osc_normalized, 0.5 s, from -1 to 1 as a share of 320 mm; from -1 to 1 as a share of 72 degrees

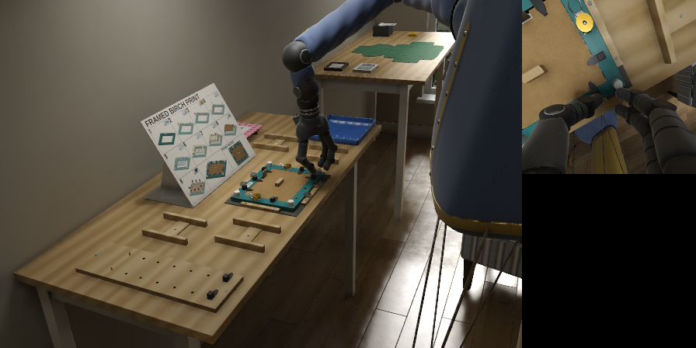R 494 -493 61, -10 -10 -99, -69 -71 14, 19, tips 0 -22 177, 15 20 178, -15 20 178. Base. Camera 228 1042 773, 26 -87 -43, -96 -26 -6

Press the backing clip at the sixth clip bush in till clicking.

[0.000, 0.003, -0.029, 0.000, 0.000, 0.000, 0.74, 0.000, 0.000, 0.000, 0.000, 0.000, 0.000, 0.000, 0.000, 0.000, 0.000, 0.000, 0.000]
